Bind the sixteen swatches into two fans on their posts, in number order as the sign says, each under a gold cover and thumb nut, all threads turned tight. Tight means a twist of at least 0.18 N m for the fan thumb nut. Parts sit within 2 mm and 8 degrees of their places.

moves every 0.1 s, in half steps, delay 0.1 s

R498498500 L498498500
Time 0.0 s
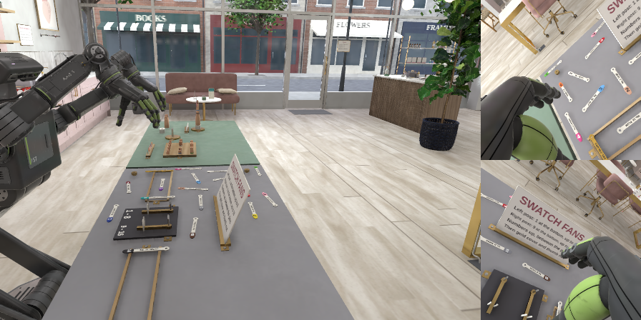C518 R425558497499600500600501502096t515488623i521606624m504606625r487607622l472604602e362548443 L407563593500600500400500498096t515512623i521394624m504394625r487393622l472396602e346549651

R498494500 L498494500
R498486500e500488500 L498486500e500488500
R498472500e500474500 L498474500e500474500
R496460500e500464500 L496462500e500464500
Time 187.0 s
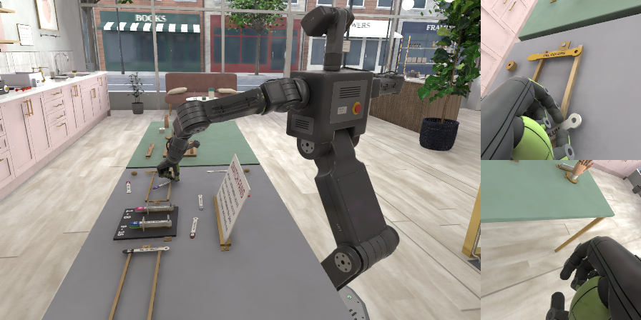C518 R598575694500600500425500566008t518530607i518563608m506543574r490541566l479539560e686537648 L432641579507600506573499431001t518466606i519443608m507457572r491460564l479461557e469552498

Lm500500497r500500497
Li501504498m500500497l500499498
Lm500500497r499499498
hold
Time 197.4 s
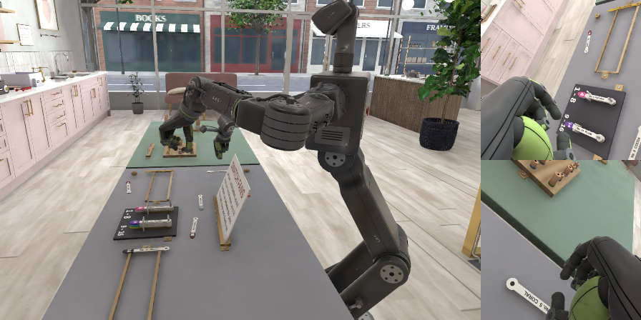C518 R477629618500600500479500598008t518530607i518563608m506543574r490541566l479539560e549565629 L460576480499600500583501445008t517470607i518436608m507457574r490460566l478461560e529537408

R482520487500514500500 L504498502500500500500
R494508496500508502500
hold
R502498502 L504496502
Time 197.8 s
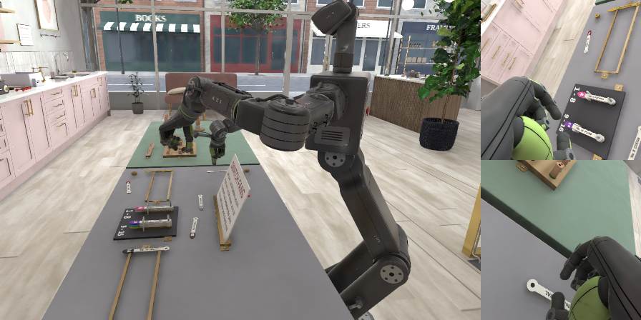C518 R474632616500600500486500599008t518530607i518563608m506543574r490541566l479539560e546567624 L460576480499600500583501445008t517470607i518436608m507457574r490460566l478461560e529537408

hold
hold
R500506500
R500518502500498500500
R500532502
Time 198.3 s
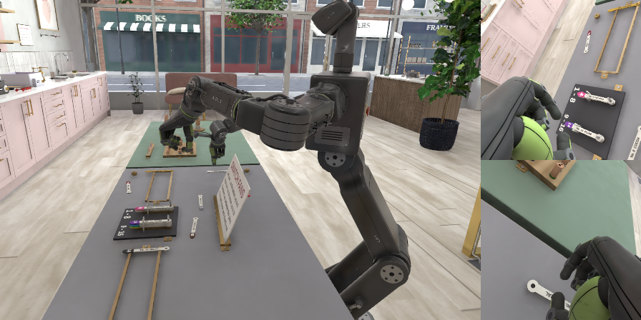C518 R474633616499600500486500599008t518530607i518563608m506543574r490541566l479539560e545568623 L460576480499600500583500445008t517470607i518436608m507457574r490460566l478461560e529537408

R500542502500498500500
R500540500
R502530502500498500500
R502518502
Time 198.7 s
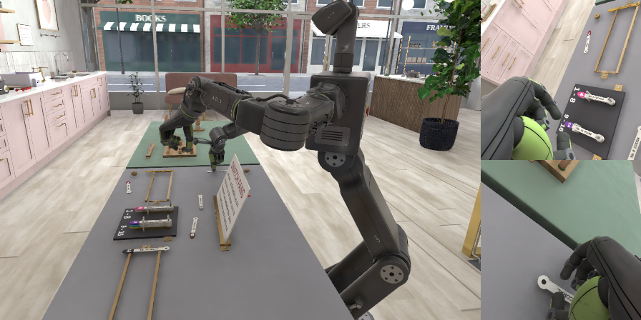C518 R473642616500600500484500599008t518530607i518563608m506543574r490541566l479539560e545571620 L460576480499600500583500445008t517470607i518436608m507457574r490460566l478461560e529537408

R502508502
hold
R504502500
Rt500505499i500495500
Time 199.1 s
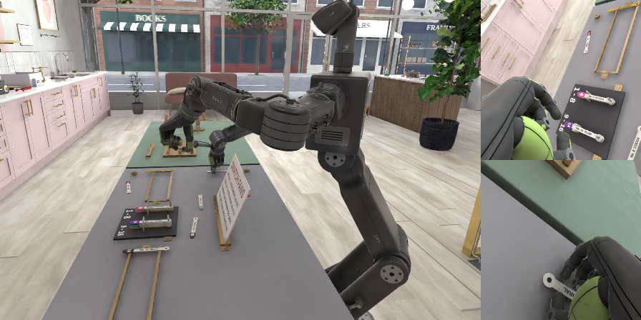C518 R473643616500600500484500599008t518530607i518563608m506543574r490541566l479539560e545572620 L460576480499600500583501445008t517470607i518436608m507457574r490460566l478461560e529537408

Rt500505500
Ri500495500
Rt500502500i501496500
Ri501496501
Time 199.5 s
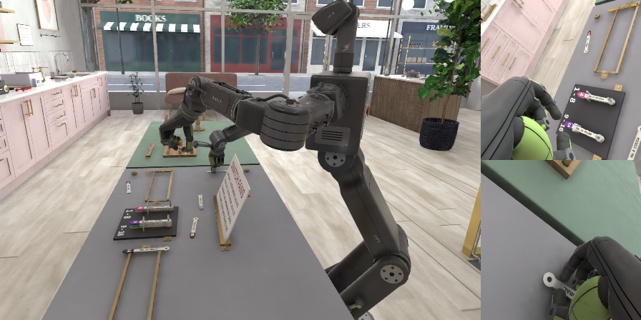C518 R473643616500600500484500599001t518535607i518558608m506543574r490541566l479539560e545572620 L460576480499600500583501445008t517470607i518436608m507457574r490460566l478461560e529537408

Rt500498500i500499500
Rt500500498i500498498m500500498r500500498l500501498
Rt500501498m500500497r500500497l501500497
Rt500503499i500497500m500500497l501500497
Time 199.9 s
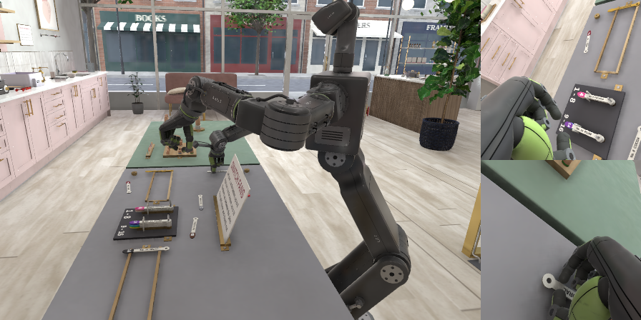C518 R473644616500600500484500599001t518534606i519557607m506543572r490541564l479539558e545572620 L460576480499600500583500445008t517470607i518436608m507457574r490460566l478461560e529537408

Rm500500497r500500497l500500497
Rm500500497r500500497
Rm500500497l500501498
Rm500500497r499501498
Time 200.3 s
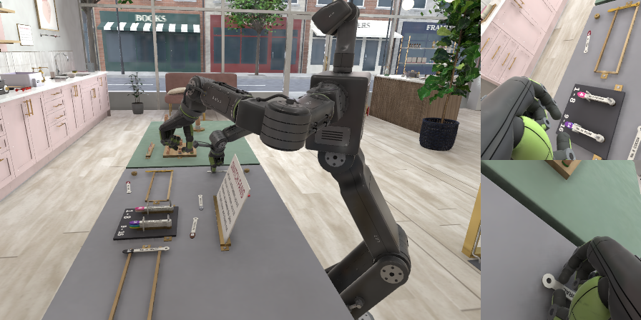C518 R473643616500600500484500599001t518534606i518557608m506544568r491540561l479540555e545572620 L460576480499600500583501445008t517470607i518436608m507457574r490460566l478461560e529537408

R504500500
R504498500
R504492500
R502484500
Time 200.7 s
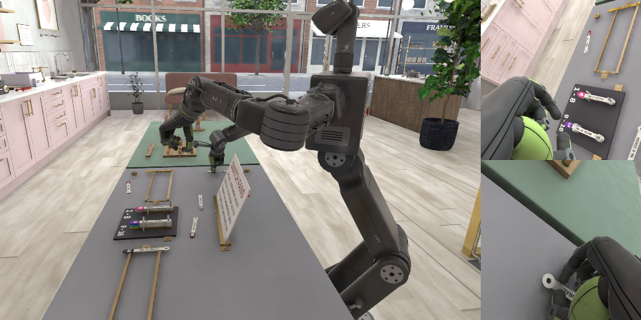C518 R473643616500600500484500599001t518534606i518557608m506543567r490541560l479540554e545572620 L460576480499600500583500445008t517470607i518436608m507457574r490460566l478461560e529537408

R502472502
R504462504500494502500e501478520
R504458506500486502500
R506460510500474500500
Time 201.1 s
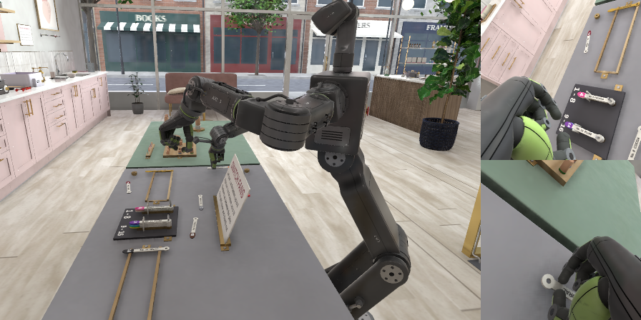C518 R473636617499600500479500598001t517534606i518557608m506543567r490541560l479540554e546568624 L460576480499600500583501445008t517470607i518436608m507457574r490460566l478461560e529537408

R508468512500460500500i501498498
R509476516500450500500
R509482518500442500500
R509484518500438500500e544474554
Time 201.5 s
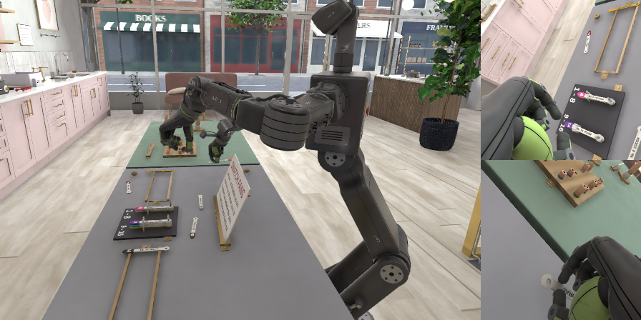C518 R475631620500600500447500585001t517534606i519557608m506543567r490541560l479540554e554564635 L460576480499600500583501445008t517470607i518436608m507457574r490460566l478461560e529537408

R511486518500436500500e546470552
R511486518500438500500
R509486518500438500500
R509486518500438500500
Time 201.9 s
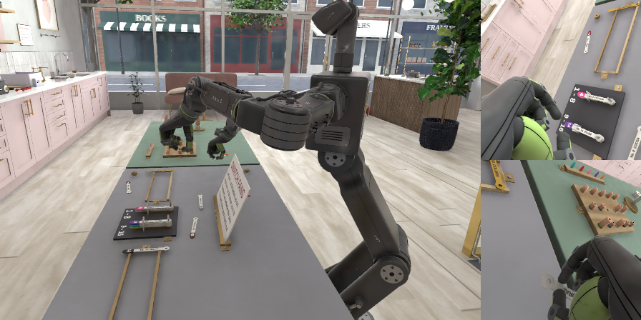C518 R476629623500600500414500551001t517534606i519557608m506543567r490541560l479540554e564559645 L460576480499600500583501445008t517470607i518436608m507457574r490460566l478461560e529537408

R511486520500438502500
R511486518500438500500
R511486518500438500500e521468519
R509486518498442500500
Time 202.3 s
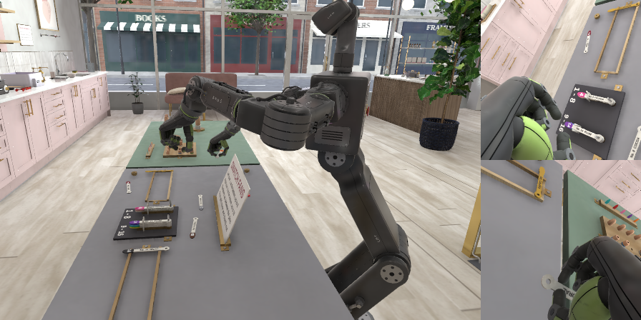C518 R478626627500600500400500508001t517534606i519557608m506543567r490541560l479540554e571553650 L460576480499600500583501445008t517470607i518436608m507457574r490460566l478461560e529537408

R509488518494448500500
R507490516494452500500
R507490516494452500500
R507490514494450498500e498532492
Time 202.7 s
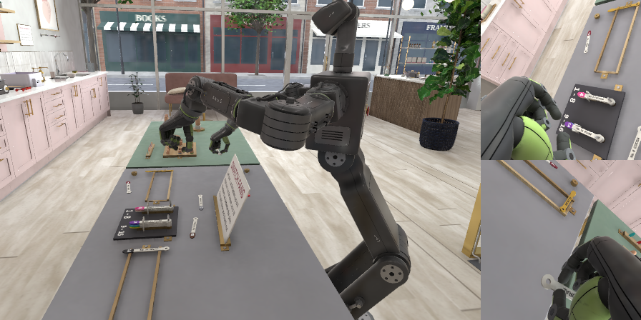C518 R480624631501600496404500472001t517534606i519557608m506543567r490541560l479540554e572551651 L460576480499600500583500445008t517470607i518436608m507457574r490460566l478461560e529537408

R508488512494450498500e489538486
R510490512492452496500e477526481
R506492510492464496500
R504494506494476498500
